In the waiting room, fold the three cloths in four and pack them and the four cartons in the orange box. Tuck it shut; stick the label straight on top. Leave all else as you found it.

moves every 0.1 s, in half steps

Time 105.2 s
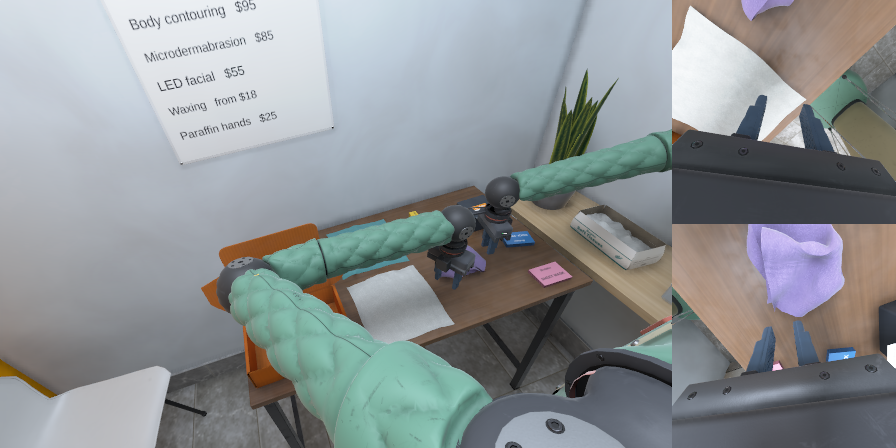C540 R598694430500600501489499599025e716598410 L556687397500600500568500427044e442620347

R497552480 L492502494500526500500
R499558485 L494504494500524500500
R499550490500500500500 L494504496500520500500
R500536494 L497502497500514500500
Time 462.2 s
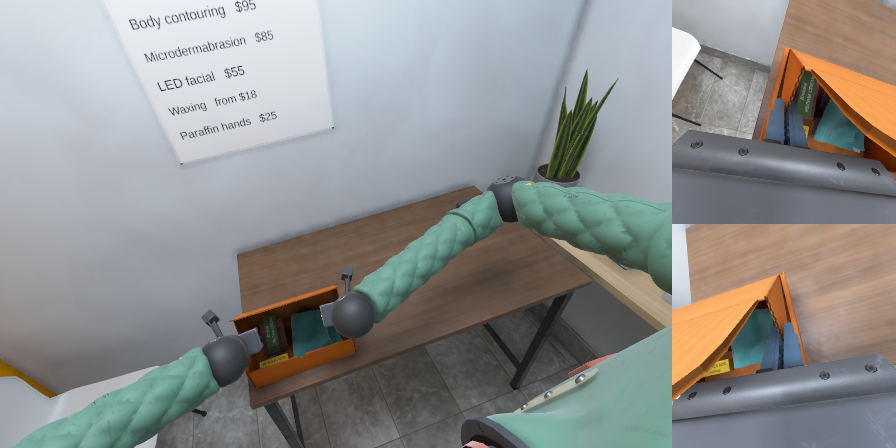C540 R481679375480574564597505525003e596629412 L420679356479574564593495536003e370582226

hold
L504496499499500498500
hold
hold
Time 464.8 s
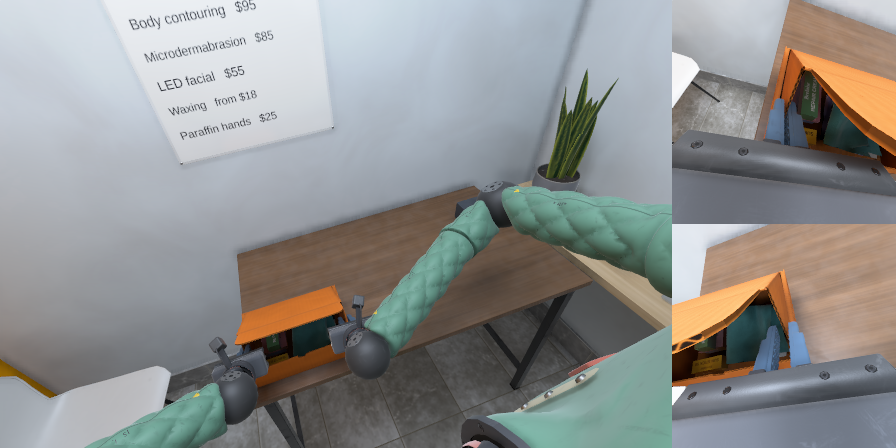C540 R484682367474560576596504529014e590631410 L420686353475559577594497533003e370588224

R522476471483498512503
R528484490478496516500
R535490496477496519500
R539492501475496519500e588502510
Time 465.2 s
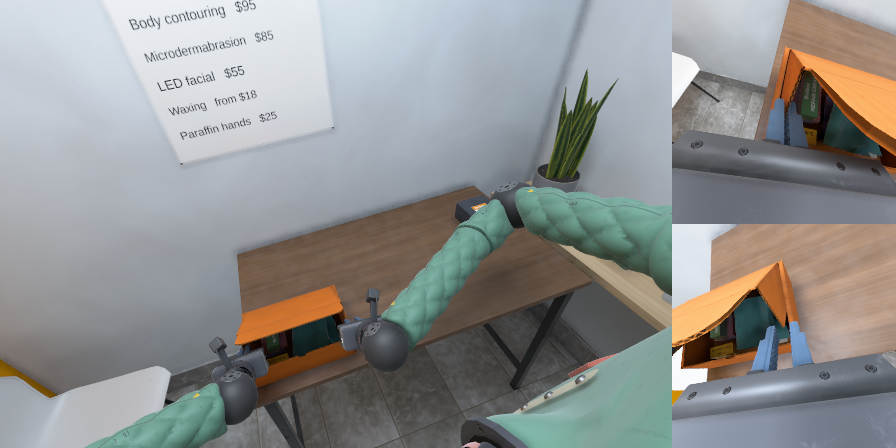C540 R489679364466567566594518530017e602633410 L420686353475559577594497533003e370588224

R537494504475496519504e590496509
R529490505475494519500
R524492502475494519500
R517490500474496517500
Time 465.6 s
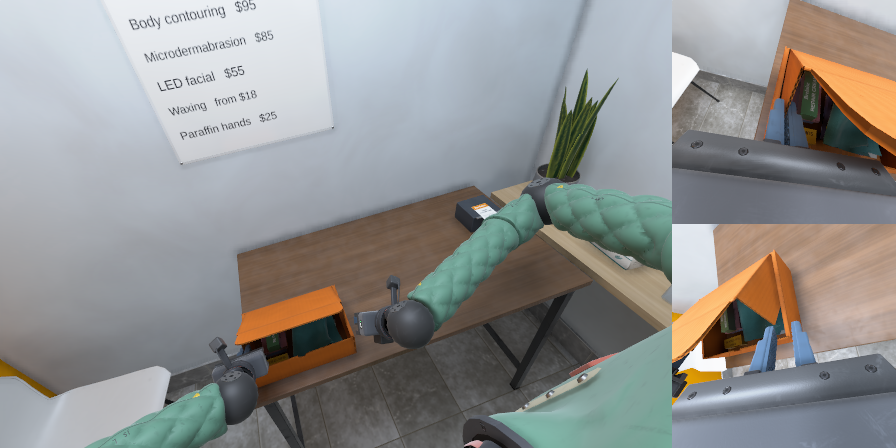C540 R495677364454572553589536528021e620633411 L420686353475559577594497533003e370588224

R513490500474496517500
R509488501475494519500e569494497
R509488501475494519503e568492495
R509488501475496519500e568492495
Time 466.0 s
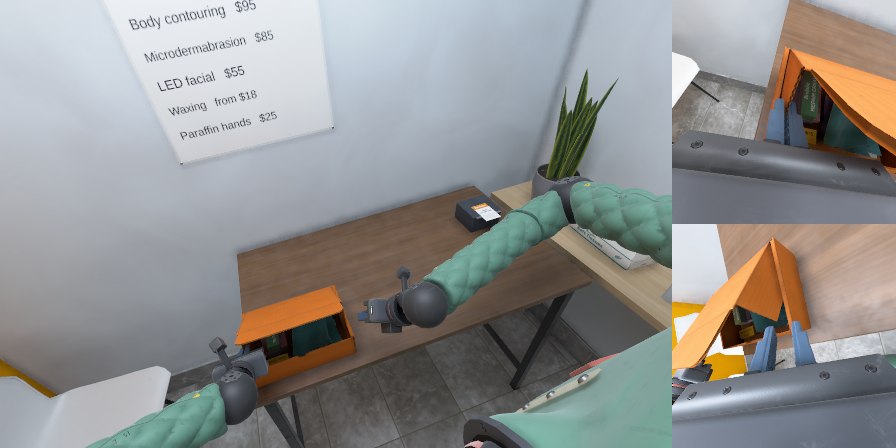C540 R497676365443573538582552523021e635633410 L420686353475559577594497533003e370588224

R509486501475496519500
R509486501475496519500
R507486502475496519500
R504488501475494519500
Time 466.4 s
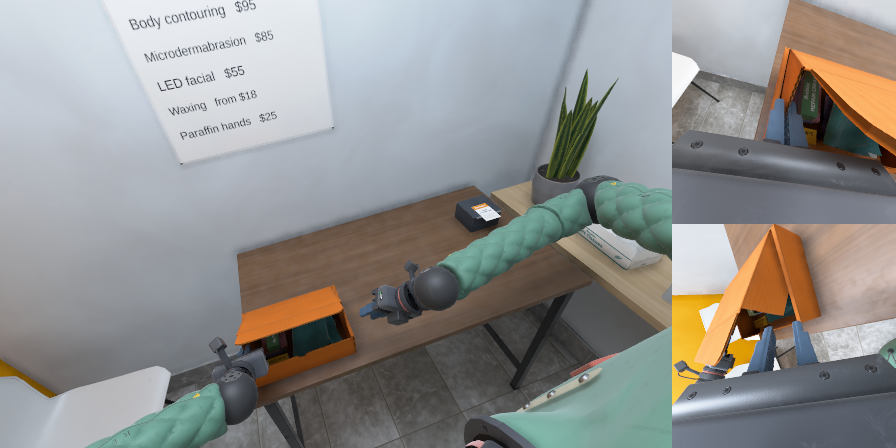C540 R498673365433570523574566514024e648633407 L420686353475559577594497533003e370588224

R504488501475494519500e552490491
R505486502475496519503
R504486501475496519500
R502486499475494519500
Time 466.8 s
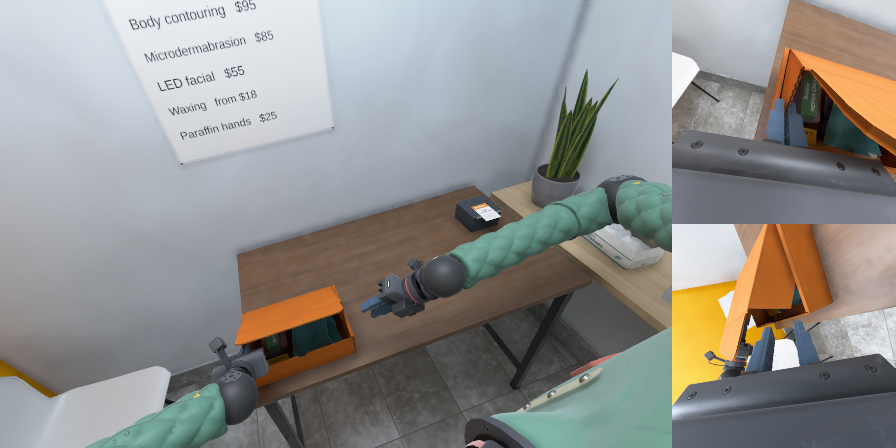C540 R499671365423563508564577503027e659632404 L420686353475559577594497533003e370588224

R500486500475494519500
R500486500475496519500
R500488500475496519500
R499490498474496517500e516488499
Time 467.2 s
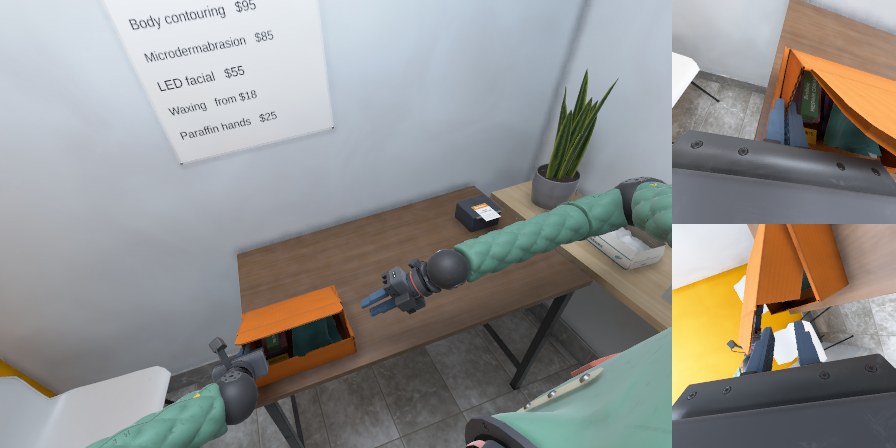C540 R498669366415552495553585491027e666632401 L420686353475559577594497533003e370588224

R497488499474494517503
R497486499475494519500
R496488499475496519500
R495488498475496519500
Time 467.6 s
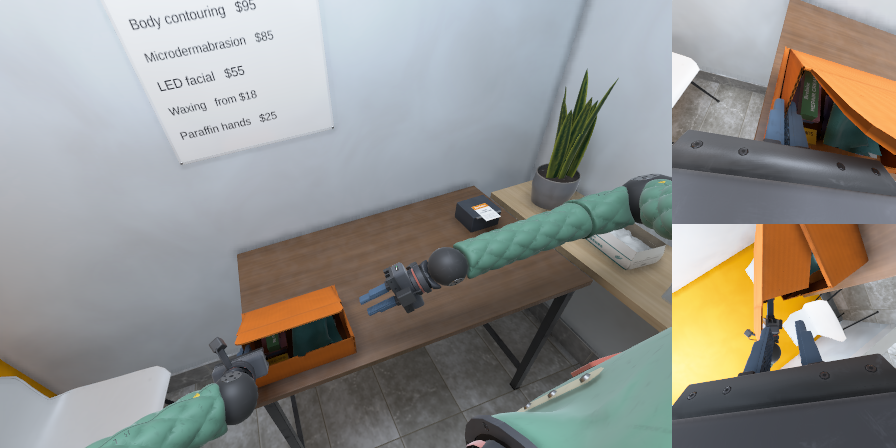C540 R497667366409539484542588476030e669630401 L420686353475559577594497533003e370588224

R493488498475496519500
R494488500475496519500
R493486498473494520500
R491488499475494519500
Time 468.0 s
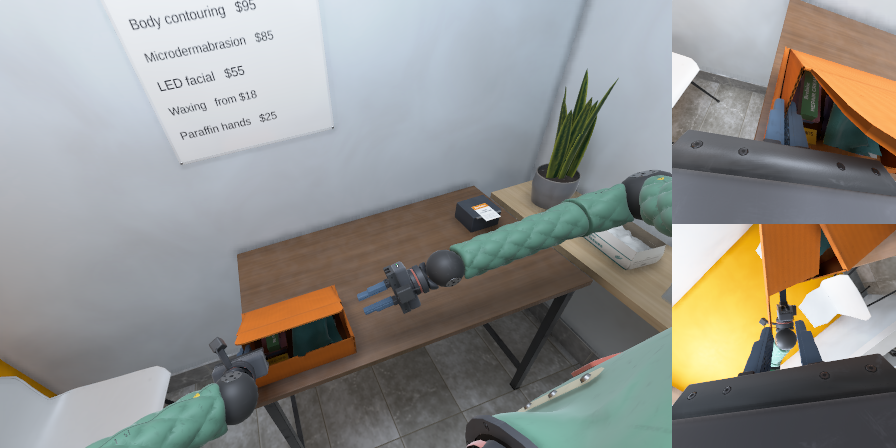C540 R495664366406522475531587461030e668627403 L420686353475559577594497533003e370588224

R491488499475496519500
R491490499476496517500
R493488498478496516500
R494490500483496512500
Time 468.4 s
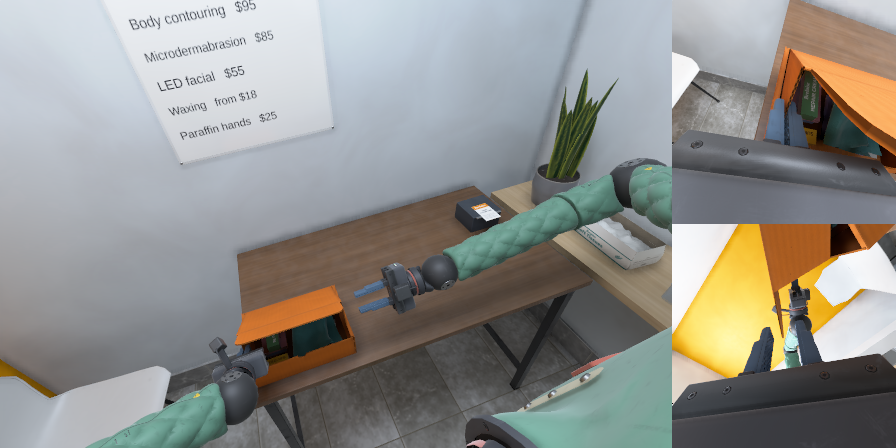C540 R493662366405505470521583448030e663622407 L420686353475559577594497533003e370588224

R497494499488498508500
R499496498
hold
hold
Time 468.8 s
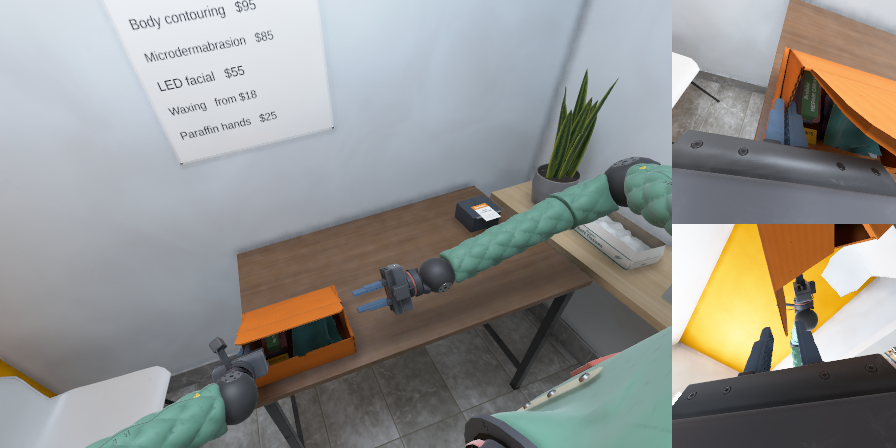C540 R492662366405500469518580444030e662622408 L420686353475559577594497533003e370588224

hold
R496496495
R490494491501500502497
R483494487
R478494484
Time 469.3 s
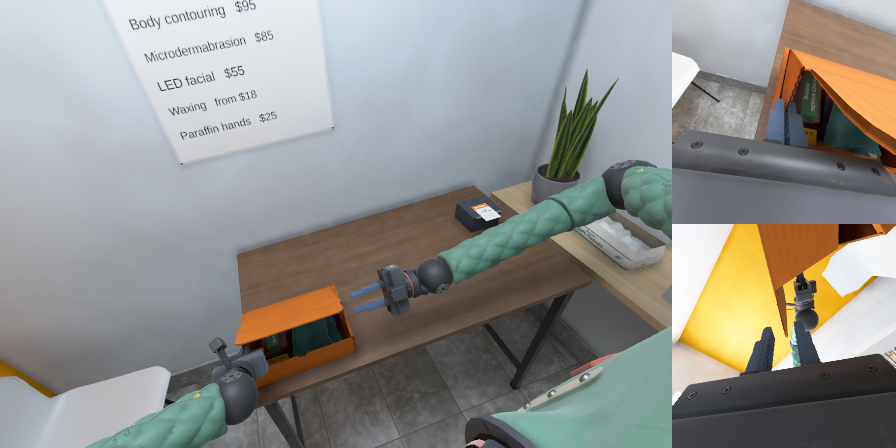C540 R490662365405500469518581444027e660624407 L420686353475559577594497533003e370588224

R471492483
R468494481500500500495
R471496483
R472496486500500500495
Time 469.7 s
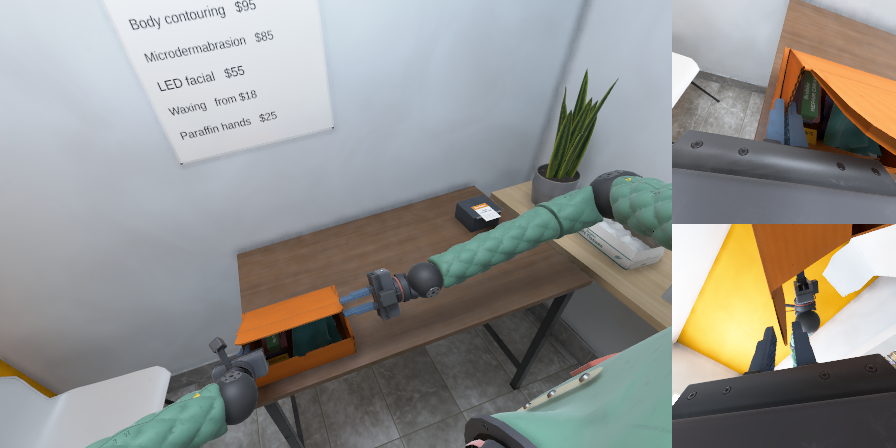C540 R484661362405500469518581444022e655630406 L420686353475559577594497533003e370588224

R478496491
R485498493503500501497
hold
R499496498500500500500
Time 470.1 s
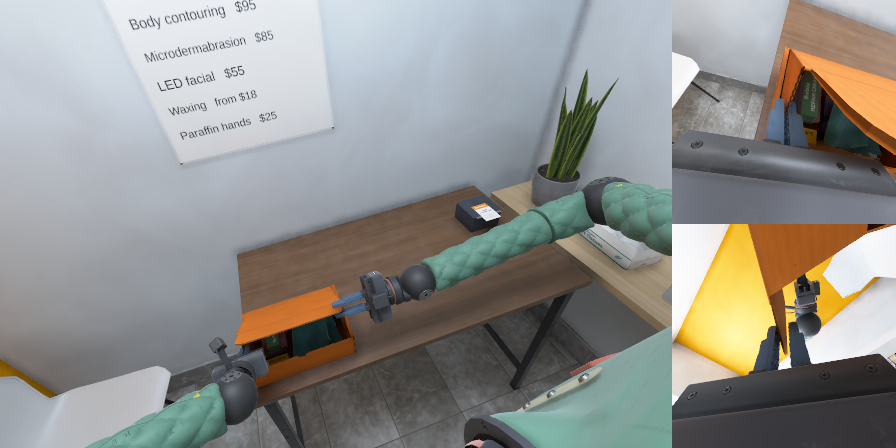C540 R479661360405500469518581445014e651633406 L420686353475559577594497533003e370588224

hold
hold
R504498499
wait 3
R502496499500500500495
hold
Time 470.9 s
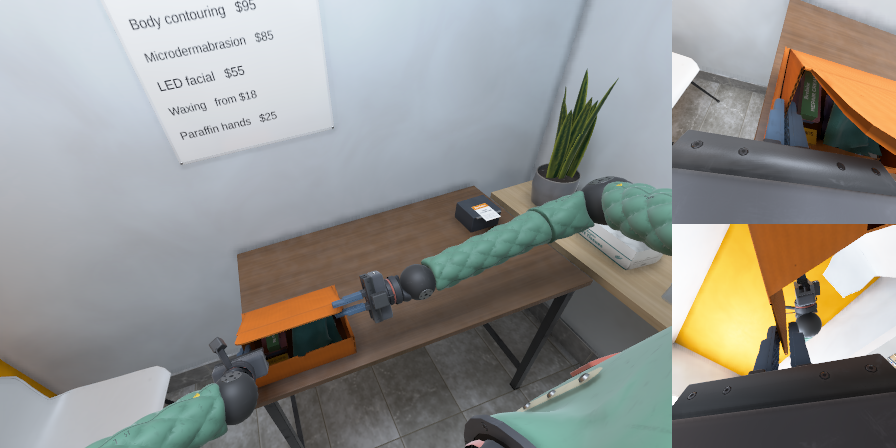C540 R479661361405500469518581444014e651633406 L420686353475559577594497533003e370588224

hold
R503498497501500502497
hold
R503498497500500500500
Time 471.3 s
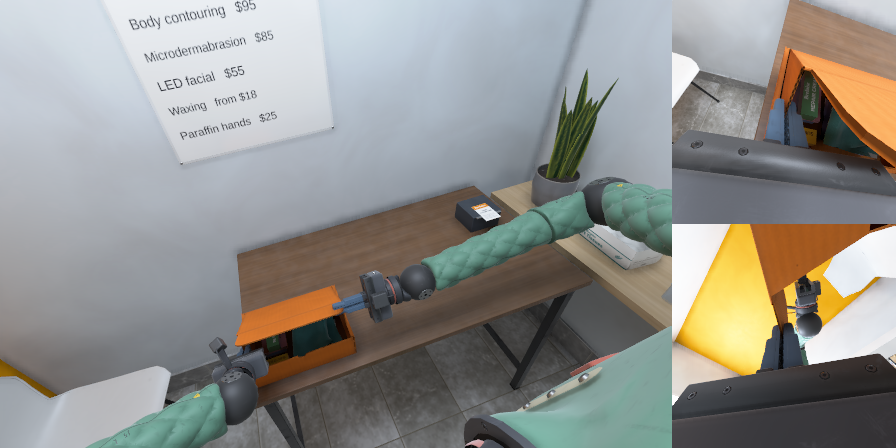C540 R479661361405500469518581444002e651633406 L420686353475559577594497533003e370588224

R503498497500500500497
hold
hold
R504498499499500498504 L502496495500500500508
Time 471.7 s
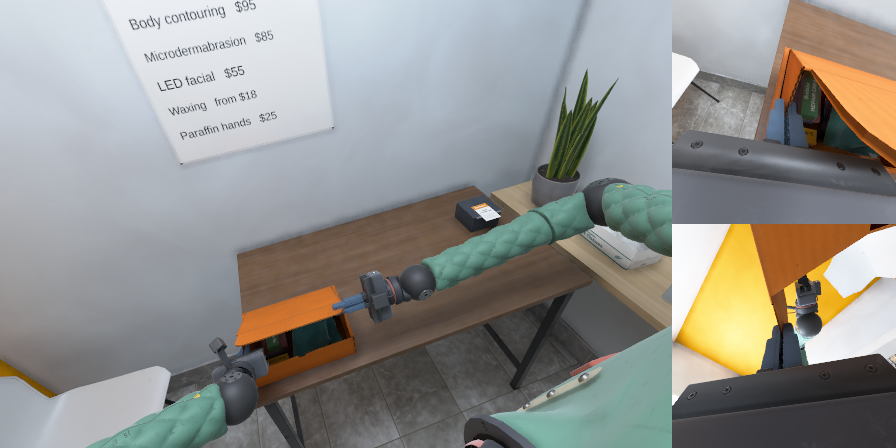C540 R479661361405500469518581445002e651634406 L420686353475559577594497533003e370588224

L506490487500500500511
L512478468
L515468452500498500503
L499468448
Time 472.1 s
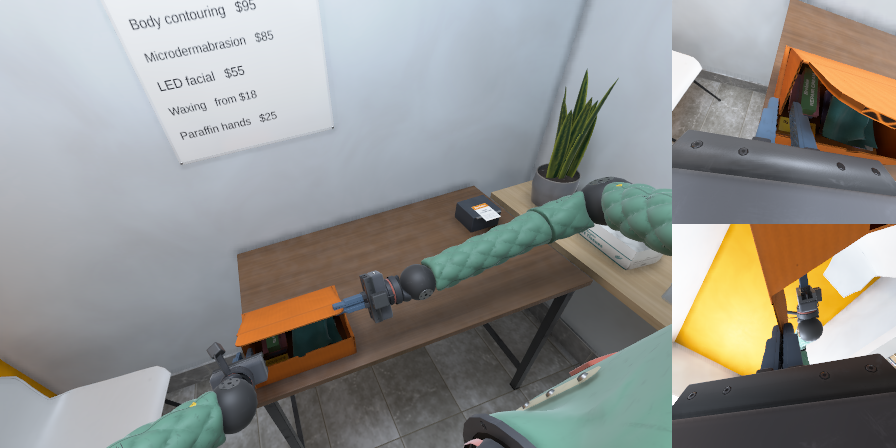C540 R479661361405500469518581444002e651633406 L421683347475559577594497533017e371587217

L475472452500500500503
R503502497509500501500 L448480454
R504504494517500505500 L437484458498502501503
R504506494522500507500 L457486475495508504500
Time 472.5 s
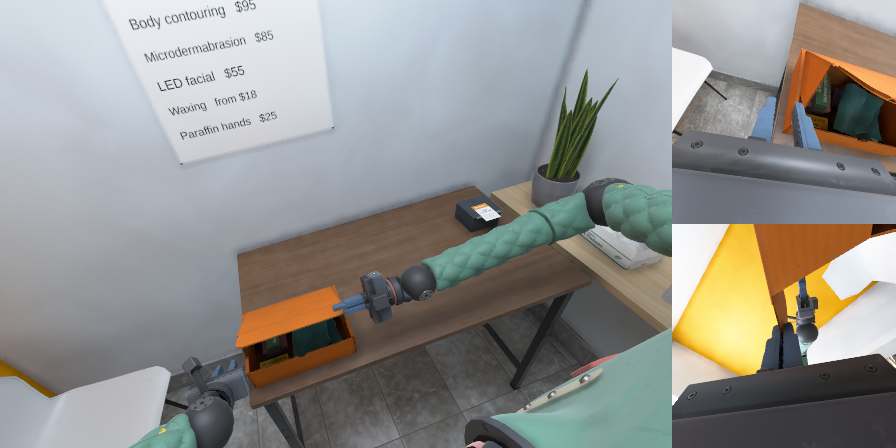C540 R480661360405500469517584449002e652634405 L412679338475559577594498533023e375582200

R504508494523500507500 L484482491492516507504
R504508494524500509500 L500482500489520510500
R505508496524500509500 L502482499487522511503
R503508497524500509500 L504480499486522509500
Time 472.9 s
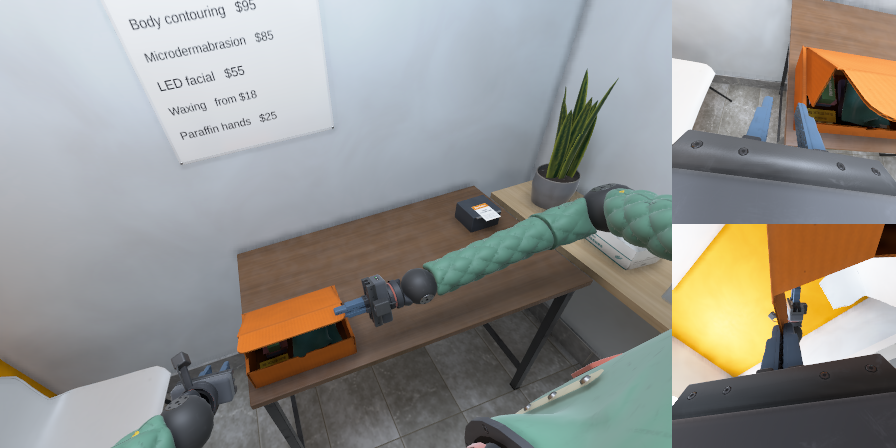C540 R480663359405500469512592463002e652637404 L410676337481563575598506520030e377580194

R502508495524500509500 L502478499486522509503
R502506495524502509500 L502476499487522511500
R503506497526502508500 L503474501487522511503
R504506499526500508500 L503474503487522511500
